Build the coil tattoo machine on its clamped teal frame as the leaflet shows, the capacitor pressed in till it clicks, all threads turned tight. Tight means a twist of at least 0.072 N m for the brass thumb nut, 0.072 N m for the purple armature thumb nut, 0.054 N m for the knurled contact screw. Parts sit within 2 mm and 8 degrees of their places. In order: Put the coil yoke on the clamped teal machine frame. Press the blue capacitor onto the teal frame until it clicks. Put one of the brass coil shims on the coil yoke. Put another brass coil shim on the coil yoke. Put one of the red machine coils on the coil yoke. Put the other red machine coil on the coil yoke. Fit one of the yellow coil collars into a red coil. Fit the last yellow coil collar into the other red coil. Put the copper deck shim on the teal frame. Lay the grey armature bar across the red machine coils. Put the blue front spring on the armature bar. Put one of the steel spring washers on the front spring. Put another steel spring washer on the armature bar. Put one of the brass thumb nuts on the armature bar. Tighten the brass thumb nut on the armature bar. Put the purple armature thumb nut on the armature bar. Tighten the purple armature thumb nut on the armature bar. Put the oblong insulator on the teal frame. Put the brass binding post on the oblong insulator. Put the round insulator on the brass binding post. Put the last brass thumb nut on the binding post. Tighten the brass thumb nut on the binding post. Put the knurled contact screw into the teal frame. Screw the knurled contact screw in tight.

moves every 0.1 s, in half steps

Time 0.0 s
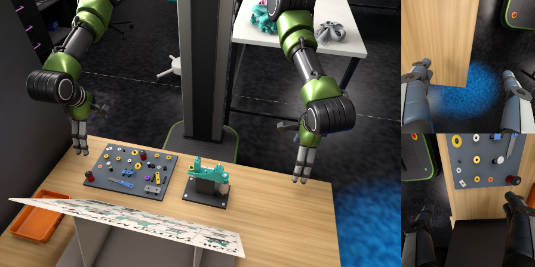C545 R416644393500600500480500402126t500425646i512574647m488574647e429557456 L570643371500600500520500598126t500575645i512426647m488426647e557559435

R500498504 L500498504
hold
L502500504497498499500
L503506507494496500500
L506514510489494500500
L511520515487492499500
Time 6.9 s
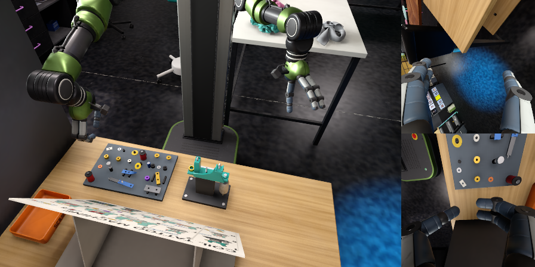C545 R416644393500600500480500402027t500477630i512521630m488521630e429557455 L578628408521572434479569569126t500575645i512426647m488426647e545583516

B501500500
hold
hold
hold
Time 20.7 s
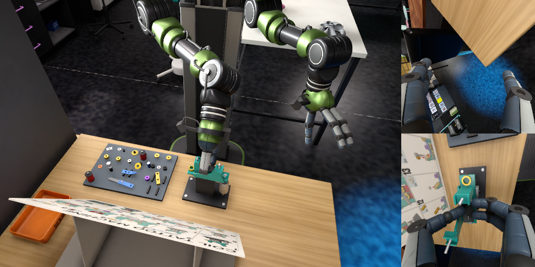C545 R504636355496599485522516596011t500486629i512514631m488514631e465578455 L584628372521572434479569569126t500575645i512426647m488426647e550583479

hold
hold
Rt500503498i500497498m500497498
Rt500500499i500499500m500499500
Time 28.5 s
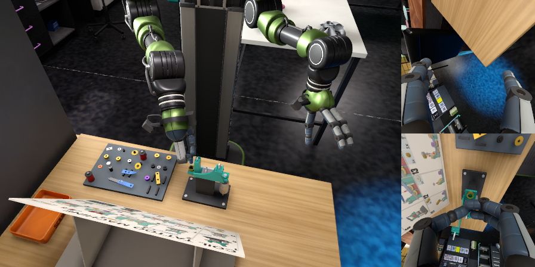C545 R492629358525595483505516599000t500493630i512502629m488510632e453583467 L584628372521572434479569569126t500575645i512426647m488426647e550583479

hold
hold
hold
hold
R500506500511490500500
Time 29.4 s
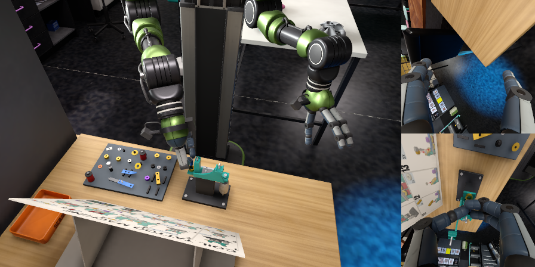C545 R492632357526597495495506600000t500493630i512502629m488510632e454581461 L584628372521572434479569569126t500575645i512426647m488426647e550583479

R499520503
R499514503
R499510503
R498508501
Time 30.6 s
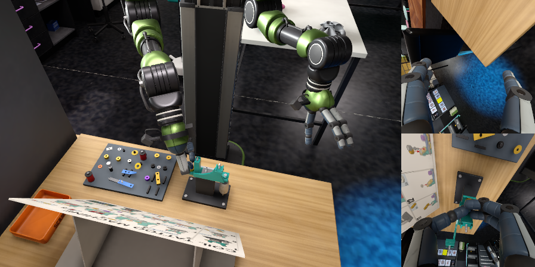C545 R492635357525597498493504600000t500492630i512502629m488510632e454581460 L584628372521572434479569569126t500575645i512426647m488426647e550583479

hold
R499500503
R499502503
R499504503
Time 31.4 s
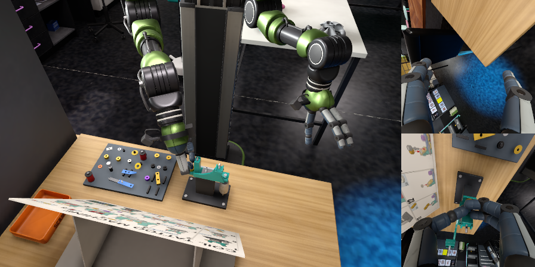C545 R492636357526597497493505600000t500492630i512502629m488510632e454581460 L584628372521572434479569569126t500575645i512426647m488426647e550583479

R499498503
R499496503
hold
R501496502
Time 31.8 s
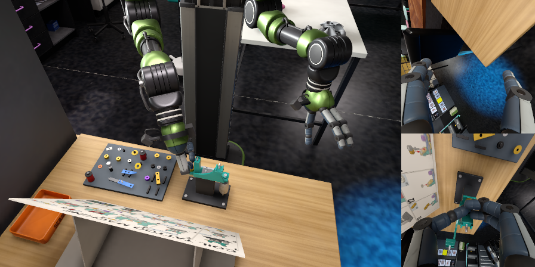C545 R492635357525597498493504600000t500492630i512502629m488509632e454581460 L584628372521572434479569569126t500575645i512426647m488426647e550583479

hold
hold
R501500502
R501502502
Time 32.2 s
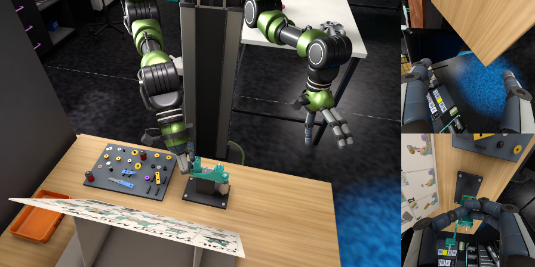C545 R492635357525597498493504600000t500492630i512502629m488509632e454581460 L584628372521572434479569569126t500575645i512426647m488426647e550583479

hold
R499504503
R499504503
hold
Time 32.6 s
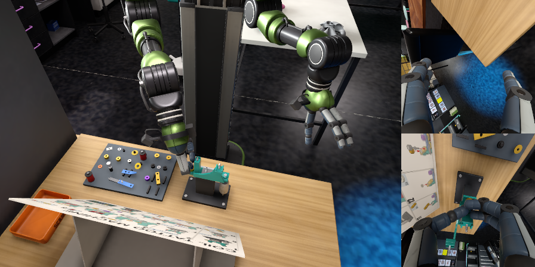C545 R492636357525597497493505600000t500492630i512502629m488509632e454581460 L584628372521572434479569569126t500575645i512426647m488426647e550583479

hold
hold
R500502504491500495500t500509494i500497498m500487492
R498502505487500490500t500511493i500495497m500486491
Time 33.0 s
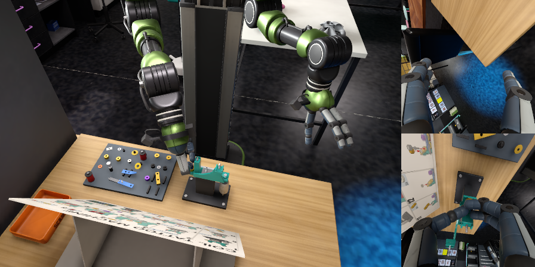C545 R492636357526596497493505600000t500492630i512502628m488510632e454581460 L584628372521572434479569569126t500575645i512426647m488426647e550583479

R496504506488500492500
R498508505
R499510503
R499512503
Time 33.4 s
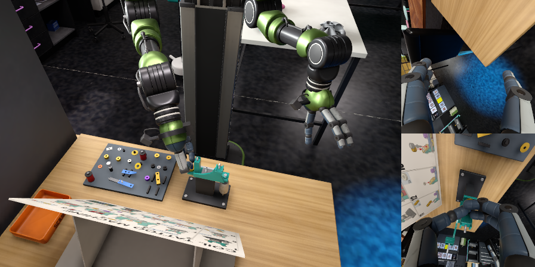C545 R492636357529595491493511599000t500492630i512501628m488510631e453582463 L584628372521572434479570569126t500575645i512426647m488426647e550583479

hold
R500510504500500500500
hold
hold
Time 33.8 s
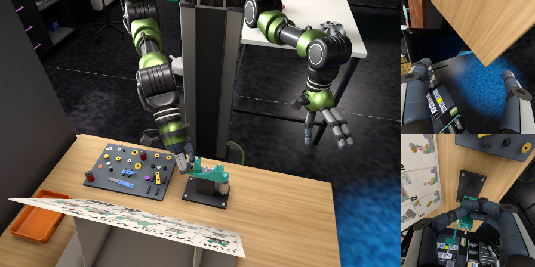C545 R492636357530595491493512599000t500492630i512501628m488509631e453582463 L584628372521572434479569569126t500575645i512426647m488426647e550583479

R500508506
R499510509
R499512509
R499514509
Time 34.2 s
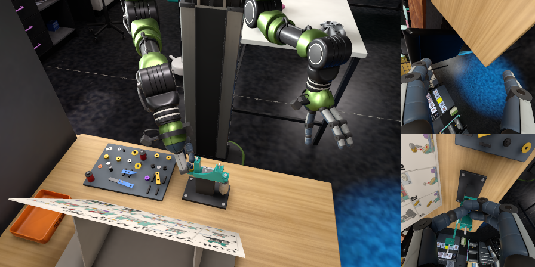C545 R492636357530595491493512599000t500492630i512501628m488509631e453582463 L584628372521572434479570569126t500575645i512426647m488426647e550583479

R499516509
R499518509
hold
R502518510
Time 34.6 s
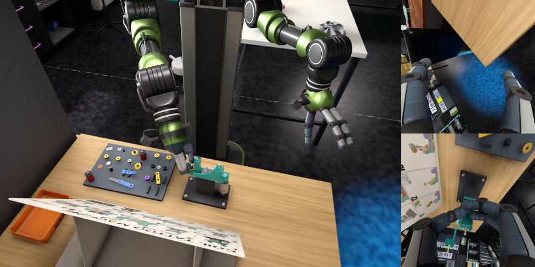C545 R492637357530595490493512599000t500492630i512500628m488509630e453582463 L584628372521572434479570569126t500575645i512426647m488426647e550583479

hold
hold
hold
R500518511t500512493m500487494
R501518513
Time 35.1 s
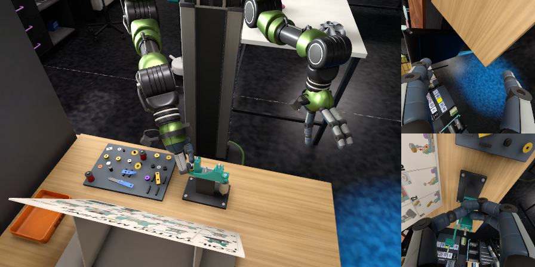C545 R492637357530595490493512599000t500492630i512500628m488509630e453582463 L584628372521572434479570569126t500575645i512426647m488426647e550583479

Rt500513491m500488495
hold
R500518515
hold
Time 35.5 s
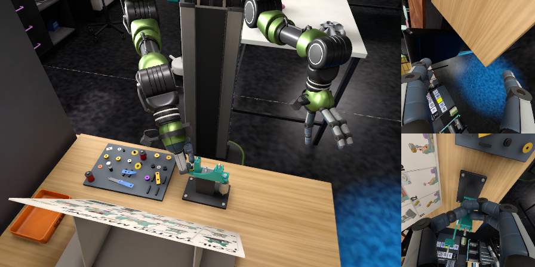C545 R492637357530595490493512599000t500491629i512500628m488509630e453582464 L584628372521572434479570569126t500575645i512426647m488426647e550583479

hold
hold
hold
R499508507
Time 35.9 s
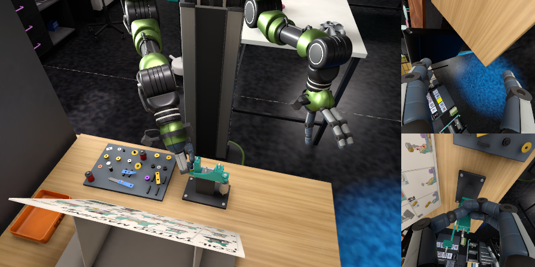C545 R492637358530595491493512599000t500492628i512500627m488510631e453582464 L584628372521572434479569569126t500575645i512426647m488426647e550583479

R500504504
R499502503t500512493m500486492
R498498501
R498496501
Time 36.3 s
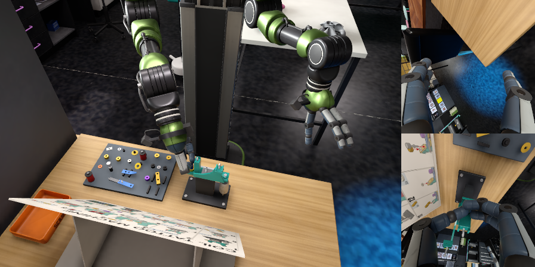C545 R492637358530595491493511599000t500492629i512500627m488510632e453582464 L584628372521572434479569569126t500575645i512426647m488426647e550583479

R498494501
R498494501
R498494501
hold
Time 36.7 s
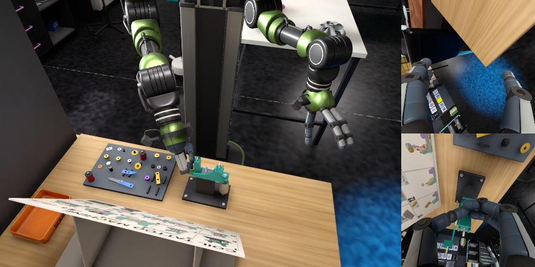C545 R492637358529595492493511599000t500493629i512500628m488510632e453582464 L584628372521572434479569569126t500575645i512426647m488426647e550583479

hold
R498496501
R500500500t500508495i500498498m500488493
Rt500503499i500499500m500496498
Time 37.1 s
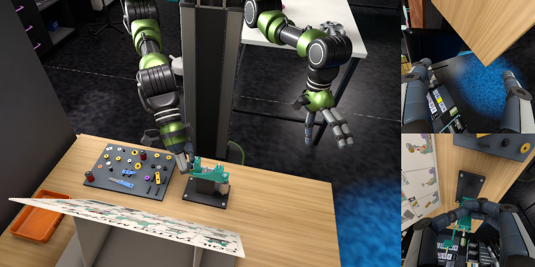C545 R492637358529595492493511599000t500493629i512500628m488510632e453582464 L584628372521572434479569569126t500575645i512426647m488426647e550583479

Rt500499500i500501500m500501500
Rt500498500i500502500m500502500
Rt500496500i500503500m500504500
Rt500495500i500506500m500505500
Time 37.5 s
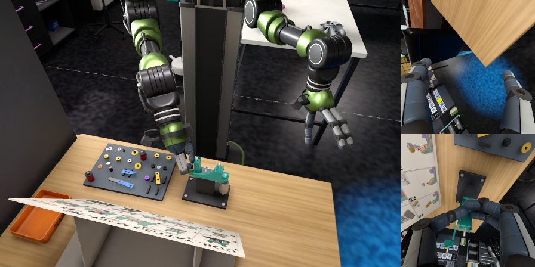C545 R492637357529595491493511599000t500491629i512502628m488512632e453582463 L584628372521572434479569569126t500575645i512426647m488426647e550583479

Ri500508501m500501499
Ri500507502
Ri500505502
R499494503
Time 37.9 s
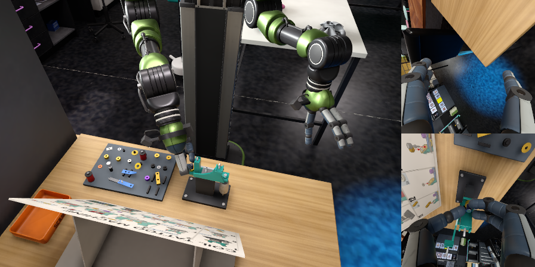C545 R492637357529595491493511599008t500487629i512510630m488513631e453582463 L584628372521572434479569569126t500575645i512426647m488426647e550583479

R499490503i500502501m500499499
R494480502
R493476503
R493480505
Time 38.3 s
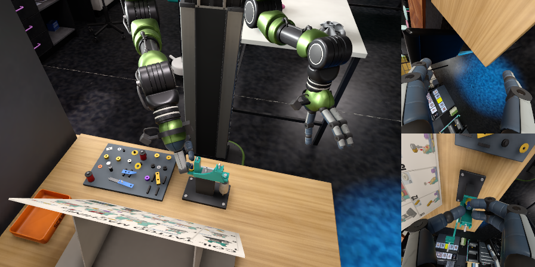C545 R492635357529595491493511599008t500487629i512512630m488512631e453582464 L584628372521572434479569569126t500575645i512426647m488426647e550583479

hold
R499496503
hold
hold
hold
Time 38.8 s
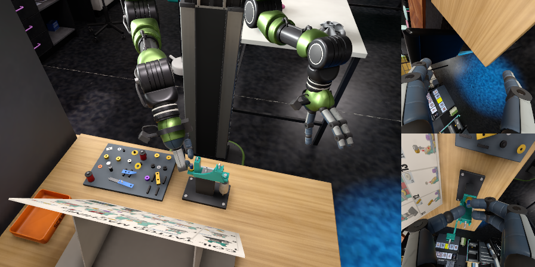C545 R491634358529595491493511599008t500487629i512512630m488512630e452582464 L584628372521572434479569569126t500575645i512426647m488426647e550583479

R491492515499502503500t500498500i500502500m500502500
R482492529501502508500
R467518555502502516500i500502500
R453550574503504523500
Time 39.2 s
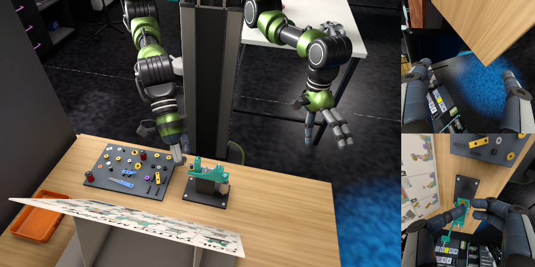C545 R488635363524597492493510599012t500485630i512514631m488514630e452583467 L584628372521572434479569569126t500575645i512426647m488426647e550583479

R443578591503506527500
R440588595501506528500
R443586591501504528500
R448580583502504525500
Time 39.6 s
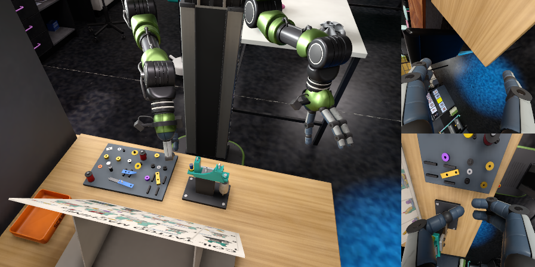C545 R478649378508599492495508600012t500485630i512514631m488514631e448584481 L584628372521572434479570569126t500575645i512426647m488426647e550583479

R459568563501504519500
R474552541501502513500
R488532522
hold
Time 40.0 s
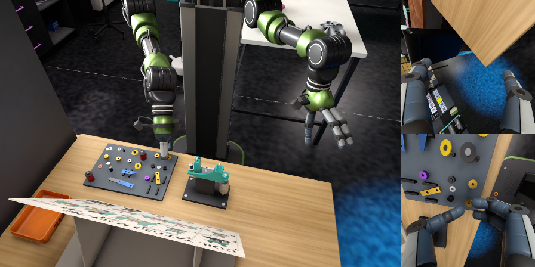C545 R473657385501600493496507600012t500485630i512514631m488514631e447584487 L584628372521572434479569569126t500575645i512426647m488426647e550583479

hold
R499500503
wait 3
R499514503
R498526501501502502500
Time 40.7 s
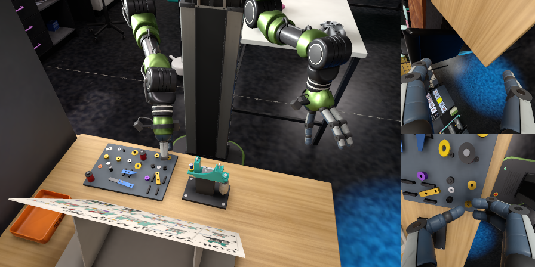C545 R473658385501600493496507600012t500485630i512514631m488514631e447584487 L584628372521572434479569569126t500575645i512426647m488426647e550583479

R498530501
R498524501
hold
R499506503
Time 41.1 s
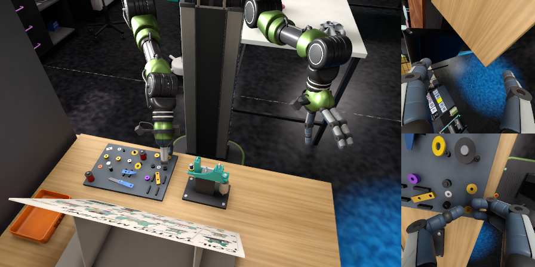C545 R472663385500600493496507600012t500485630i512514631m488514631e447584485 L584628372521572434479569569126t500575645i512426647m488426647e550583479

hold
Rt500504500i500496500m500496500
Rt500505500i500495500m500495500
Rt500505500i500495500m500495500
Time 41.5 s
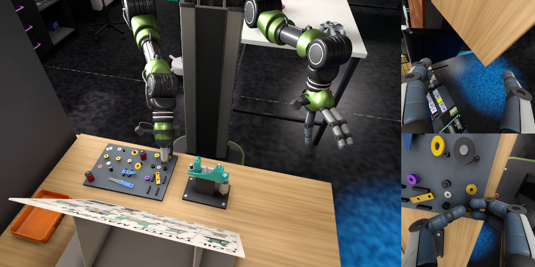C545 R472663385500600493496507600006t500488630i512511631m488511631e447584485 L584628372521572434479569569126t500575645i512426647m488426647e550583479

Rt500501500i500495500m500499500
Rt500499500i500495500
Rt500501500i500500499m500499500
Rt500503499i500500499m500498499
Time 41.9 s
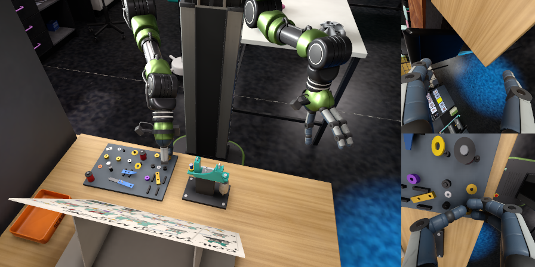C545 R473663385500600493496507600003t500489629i512507630m488511631e447584485 L584628372521572434479569569126t500575645i512426647m488426647e550583479

Rt500504498i500500499m500497499
hold
hold
R501494502
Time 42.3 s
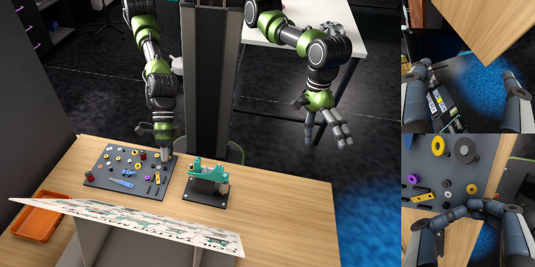C545 R472663385500600493496507600002t500490629i512507630m488511631e447584485 L584628372521572434479569569126t500575645i512426647m488426647e550583479

R501486502
R502462499
R506438498500502500500
R525412481498518501500
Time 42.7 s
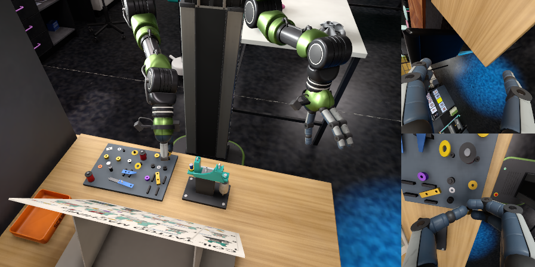C545 R473656384500600493497507600002t500490629i512507630m488511631e447584486 L584628372521572434479569569126t500575645i512426647m488426647e550583479

R546398466501538502500
R570396445501558502500
R586402431501572502500
R595410426499578503500
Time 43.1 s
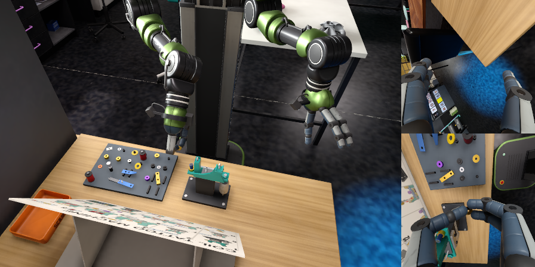C545 R484640375497600494529507595002t500490629i512507630m488511631e451584475 L584628372521572434479570569126t500575645i512426647m488426647e550583479

R598412422500580504500
R598412422500580504500
R595418426501580502500
R584440437501574502500
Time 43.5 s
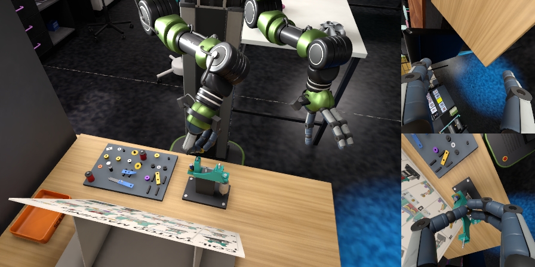C545 R501626362493600496569507572002t500491629i512507630m488511631e468576452 L584628372521572434479569569126t500575645i512426647m488426647e550583479

R567470448501564502500
R546500465501542502500
R526522478
R511536491500508500500
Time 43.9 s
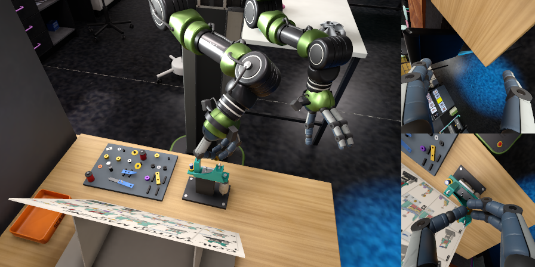C545 R509626356491600499584508554002t500491629i512507630m488511631e479565438 L584628372521572434479569569126t500575645i512426647m488426647e550583479

R504544498
R502544499
R499542503
R499528503
